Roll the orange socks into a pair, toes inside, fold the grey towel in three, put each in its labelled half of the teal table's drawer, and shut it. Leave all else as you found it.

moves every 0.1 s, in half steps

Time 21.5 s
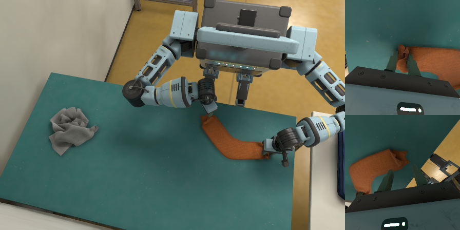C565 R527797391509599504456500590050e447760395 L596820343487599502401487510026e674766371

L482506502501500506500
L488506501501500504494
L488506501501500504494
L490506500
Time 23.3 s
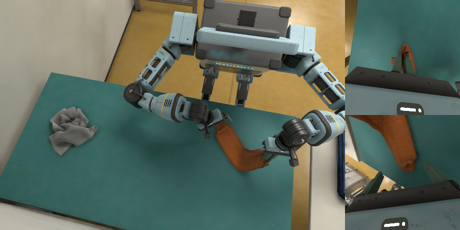C565 R542799368552585502420549467110e446773399 L582777323474595480403475506007e663751360

R502502432434430477500e493520516 L477404460485498507500e470458484
R497504429429436484500 L479404461485498507500
R496500431426440487500 L479406461487498507500
R502488442422440490500 L479402461488498509500
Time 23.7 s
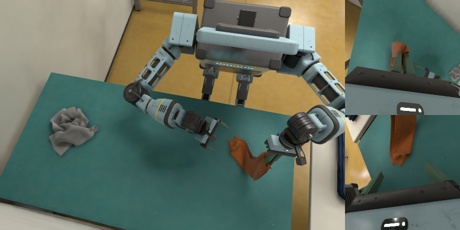C565 R542800355563577490450531419110e444777403 L577759316470591471404471507007e656742357

R508478451419440493500 L479400461488498509500
R512468452412442498500e499506506 L480398463488500511500
R511466455406444502500e499502504 L480402465488502513500
R507464456405448504500 L483408469488500513500
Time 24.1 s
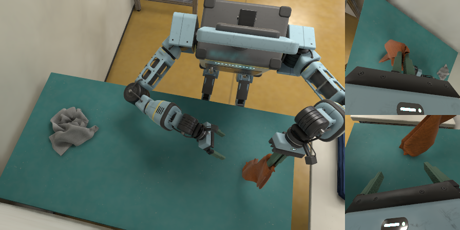C565 R544794343574562474496466406110e444779404 L573735306463585463407464510007e649732355

R503466456406454508500 L484420473490496512500
R501464457404460512500 L485430479492488512500
R499466457403464517500 L490444482494482511500e482466504
R495466458402468521500e495502505 L493460485496474511500
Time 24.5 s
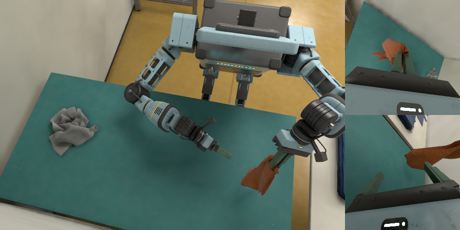C565 R544786334580545460525415453110e444781405 L570720301459580455410457505007e643725355

R491466459403472523500e495500505 L496472489498468511500
R487466460403478527500e495502507 L496478493500466510500
R484466463402482529500e495502507 L497480495500464510500
R482468465405486533500 L495482495500462510500
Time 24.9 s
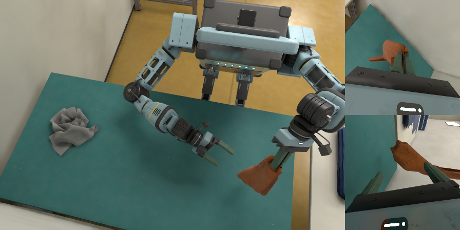C565 R542780326581529450542411516110e443781406 L569715300465577447414451486007e640721356

R483472469411492533500 L495484495500464510500
R487482478429494532500 L497486495500472508500
R494492489447494530500 L499490496499480504500
R495494495455494528500 L502492498501482504500
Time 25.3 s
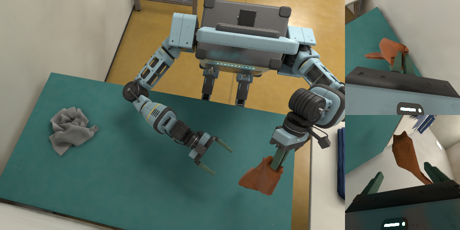C565 R539775321580516442557447563110e442781407 L568711299473575439423446467007e637718356

R497496495457494528500e483460496 L500492498501484504500
R499498494460496525500e471416488 L498492498501484504500
R497498497464496524500e474402485 L500492498501484504500
R496502499469496525500 L500492498501486504500
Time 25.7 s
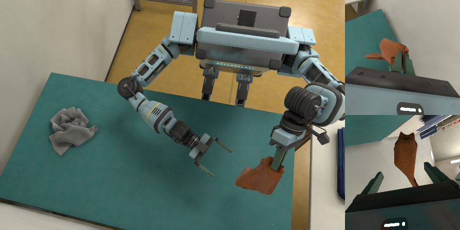C565 R538774320579513440561485578110e438767405 L568709298480575436430444456007e634716357

R498502498471496525500 L500492498499486504500
R500504500471494525500 L500494498499486504500
R500502498455492536500 L500496498500490502500
R500506498435490551500
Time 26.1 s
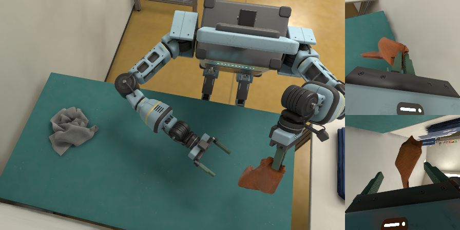C565 R538775320579513440557519580110e437759404 L568708298484574435435442450007e632715357

R500508498423488559500
R500508498421488562500
R500508498421488562500
R500508498421488560500
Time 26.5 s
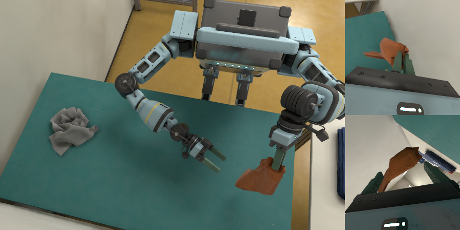C565 R538777320579513440528579554110e437758404 L568708298484574435435442450007e632715357

R500510498421486560500
R500510500421488562500
R500510500421488562500
R500508500423488559500
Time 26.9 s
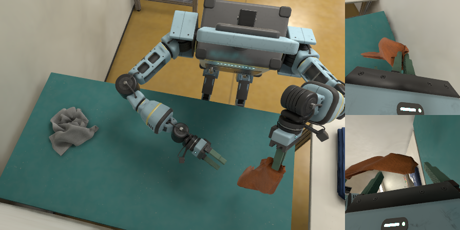C565 R538779320579513440489599507110e437760404 L568708298484574435435442450007e632715357

R500510500423488559500
R500512502421488562500
R502512502427488559500
R502510502437490548500
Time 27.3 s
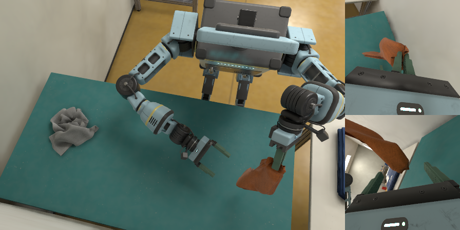C565 R538782320579513440449567447110e438762404 L568708298484574435435442450007e632715357

R502510502446490542500e501528506
R500510500446492542500e501520504
R500514500437492548500e502508498
R500512502437490548500e502502500
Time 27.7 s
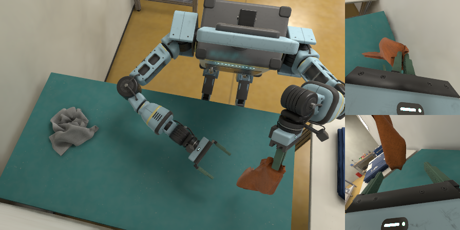C565 R538785320579513440439519423110e438765404 L568708298484574435435442450007e632715357

R500510502460494531500 L500500500
hold
hold
hold
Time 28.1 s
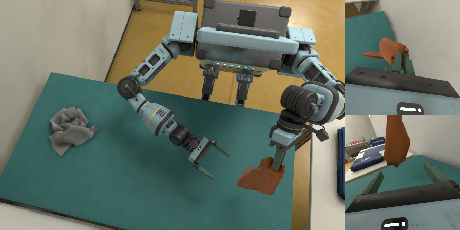C565 R538786320579513440440497420110e438766404 L568708298484574435435442450007e632715357

hold
hold
hold
R500498502
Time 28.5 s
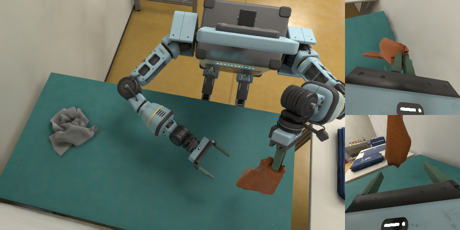C565 R538786320579513440440497420110e438766404 L568708298484574435435442450007e632715357

hold
hold
hold
L500500502500496502500
L497500507499484504500
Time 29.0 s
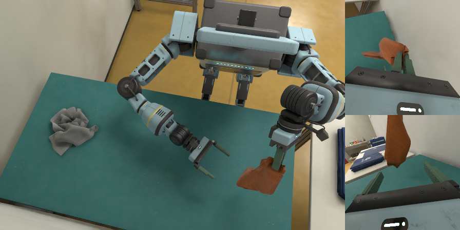C565 R538786320579513440440497420110e438767405 L568708298485574434437442448007e632715357

L495500513499472506500
L492500518499464506500
L492502520499462506500e477480507
L494502520499462506500e483470514
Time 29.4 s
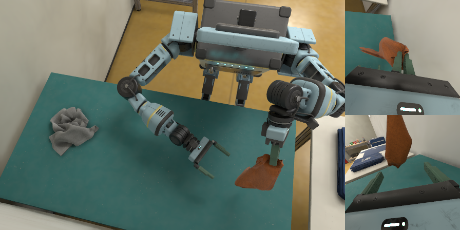C565 R538785320579513440440497420110e438767405 L566708301497573432453439436007e628712358

L496502519499462506500e476470513
R500500500 L496502517500464508500e476476511
L494500518500464508500e472472514
L494500520499464506500e470474515
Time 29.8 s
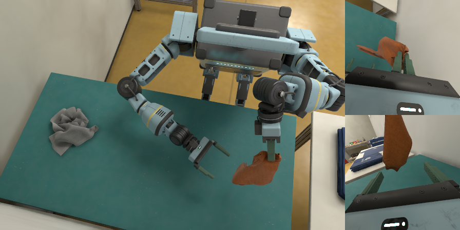C565 R538786320579513440440497420110e438766405 L565708305514573433478437426007e623706361

L492502522499464506500
L489502523499468506500
L483502524501472506500e465480516
L475500528501478504500e468470523
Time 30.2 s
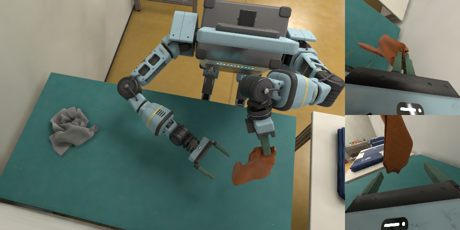C565 R538786320579513440440497420110e438766405 L562709310526574438498436423007e616703363

L472498531498484502500e470472523
L467500529498492502500e471480518
L467502526500496502500e473486516
L470500523e476490513
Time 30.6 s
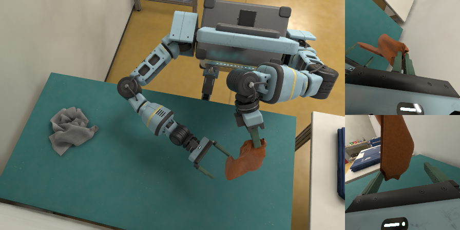C565 R538786320579513440440497420110e438767405 L556709316528574439503435424007e609698367

L476500520e482492510
L486500511
hold
hold
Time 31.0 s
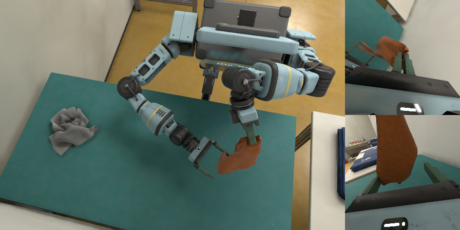C565 R538785320579513440440497420110e438766405 L553709319529574439504436424007e607697369

hold
hold
hold
hold
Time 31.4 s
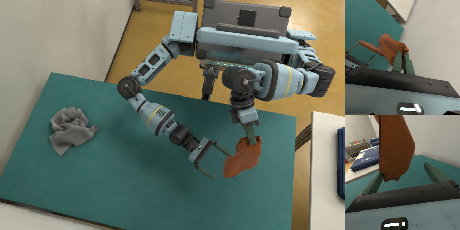C565 R538786320579513440440497420110e438766405 L553709318528574439503436424007e607697369

hold
hold
hold
hold
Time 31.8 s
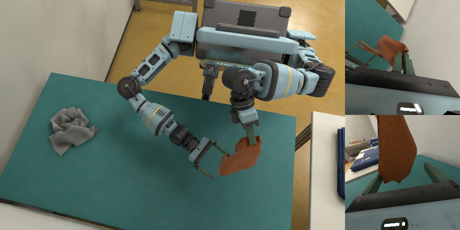C565 R538786320579513440440497420110e438766405 L553709318528574439503436424007e607697369

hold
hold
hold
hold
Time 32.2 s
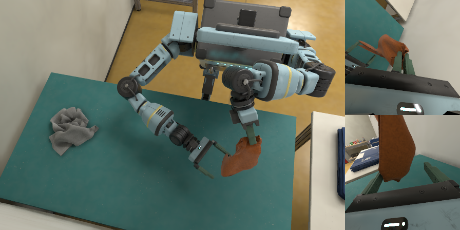C565 R538786320579513440440497420110e438766405 L553709318528574439503436424007e607697369

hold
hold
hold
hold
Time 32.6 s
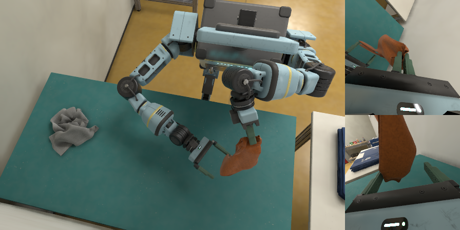C565 R538786320579513440440497420110e438766405 L553709318528574439503436424007e607697369

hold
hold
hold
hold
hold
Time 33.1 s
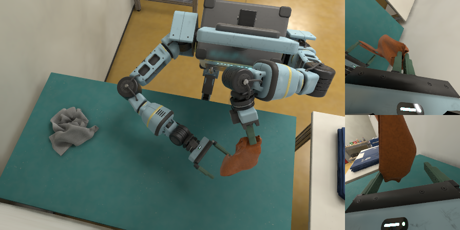C565 R538786320579513440440497420110e438766405 L553709318528574439503436424007e607697369

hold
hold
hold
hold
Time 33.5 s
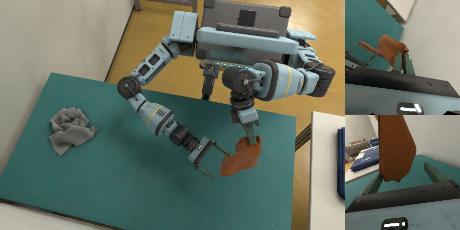C565 R538786320579513440440497420110e438766405 L553709318528574439503436424007e607697369

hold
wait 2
L494500493
L487502488
L485502487
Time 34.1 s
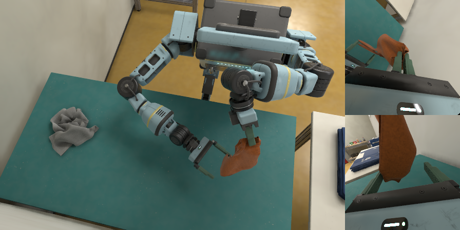C565 R538786320579513440440497420110e438766405 L552709317528574439504436423007e605697369

L485502487
L487500486
L487502486
hold
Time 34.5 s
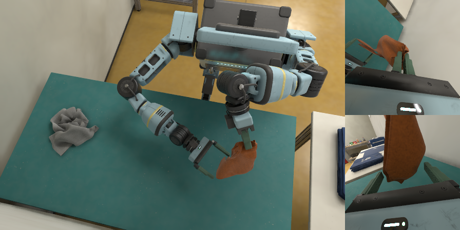C565 R538786320579513440440497420110e438766405 L549709314529574439504436424007e601698369

hold
L500498500
hold
hold
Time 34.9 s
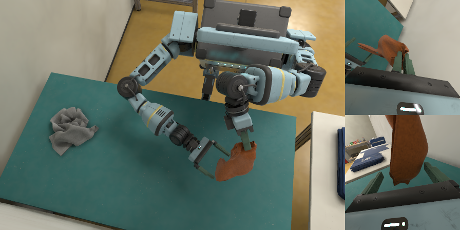C565 R538786320579513440440497420110e438766405 L549709314528574439503436424007e600698369

hold
hold
hold
hold
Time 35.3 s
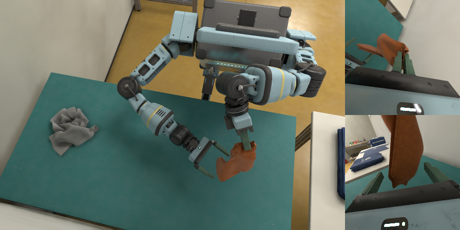C565 R538786320579513440440497420110e438766405 L548709314528574439503436424007e600698369

hold
hold
hold
hold
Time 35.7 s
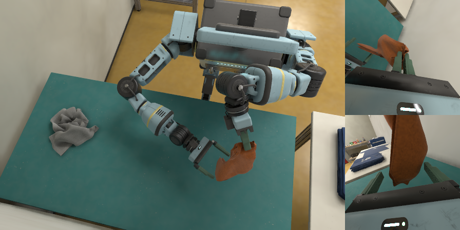C565 R538786320579513440440497420110e438766405 L548709314528574439503436424007e600698369

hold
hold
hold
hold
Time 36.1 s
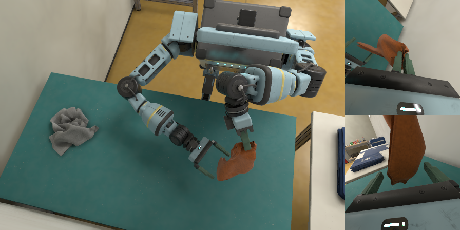C565 R538786320579513440440497420110e438766405 L548709314528574439503436424007e600698369

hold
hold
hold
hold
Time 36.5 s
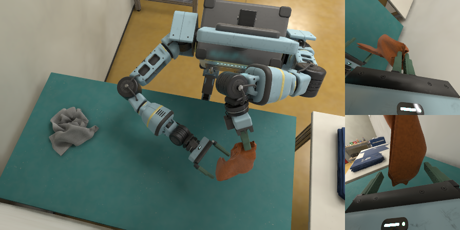C565 R538786320579513440440497420110e438766405 L548709314528574439503436424007e600698369

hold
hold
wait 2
L501500504498494502500
L500500508497486505500
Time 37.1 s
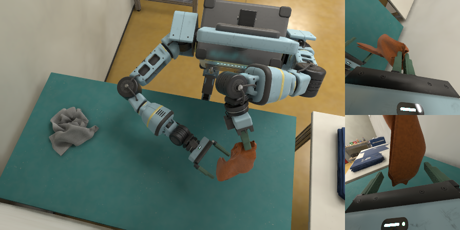C565 R538786320579513440440497420110e438766405 L549709315530574439506435424007e600698369

L499500513497484507500
L501500512497484507500
L503500512495484507500e497492507
L502500510495486507500e498488509
